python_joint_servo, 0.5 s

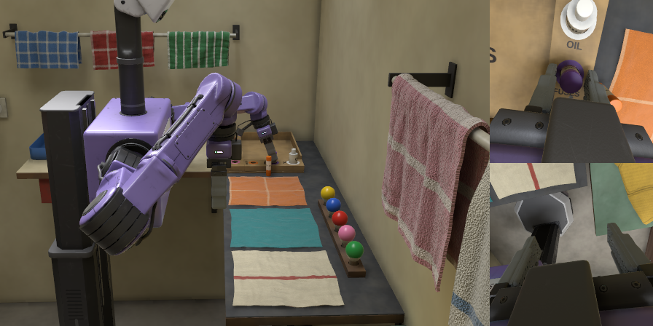R joints 153 87 70 139 10 -152 123, 269 -288 272, 0 0 -100, 0 -100 0, 94. L joints 148 108 38 100 -76 -92 26, 457 565 58, 34 0 -94, 0 -100 0, 40. Torso joints 677. Base. Camera 283 -1377 735, 3 94 -34, 100 -3 1
right.servo_j([2.668, 1.515, 1.228, 2.426, 0.179, -2.648, 2.149])
right.gripper.move(0.094)
left.servo_j([2.592, 1.877, 0.655, 1.738, -1.332, -1.605, 0.457])
left.gripper.move(0.040)
torso.move(0.677)
base.move(0.000, 0.000, 0.000)

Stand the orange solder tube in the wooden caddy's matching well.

right.servo_j([2.667, 1.516, 1.227, 2.427, 0.178, -2.649, 2.149])
left.servo_j([2.611, 1.887, 0.719, 1.760, -1.282, -1.717, 0.504])
